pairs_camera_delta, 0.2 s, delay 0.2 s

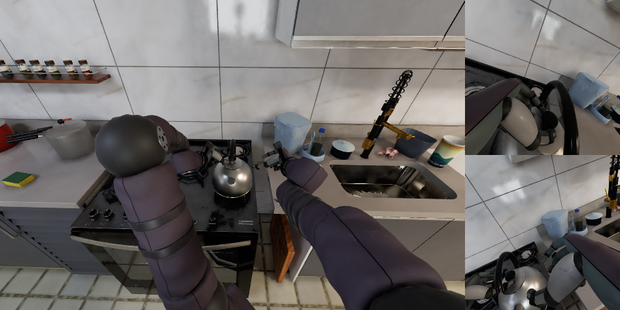R 106 22 697, -64 16 75, 62 -47 63, 35, tips 15 6 140, 15 78 141, 7 35 80, -9 32 70, -22 32 63. L -9 15 830, 82 28 50, 27 58 -77, 17, tips 16 -15 139, 15 -57 140, 7 -37 66, -9 -36 57, -23 -36 52. Camera 678, 0 -80 -61

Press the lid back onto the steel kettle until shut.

R: position x=+0 y=+0 z=+0 rotation rx=-0.1 ry=+0.1 rz=-0.1 grip=+1 thumb thumb_x=-1 thumb_y=+0 thumb_z=+0 index index_x=+0 index_y=+0 index_z=+0 middle middle_x=+0 middle_y=+0 middle_z=+0 ring ring_x=+0 ring_y=+0 ring_z=+0 little little_x=+0 little_y=+0 little_z=+0 | L: position x=+1 y=+2 z=+3 grip=-15 thumb thumb_x=+0 thumb_y=-9 thumb_z=-1 index index_x=+1 index_y=+9 index_z=-3 middle middle_x=+0 middle_y=+0 middle_z=+0 ring ring_x=+0 ring_y=+0 ring_z=+0 little little_x=+0 little_y=+0 little_z=+0
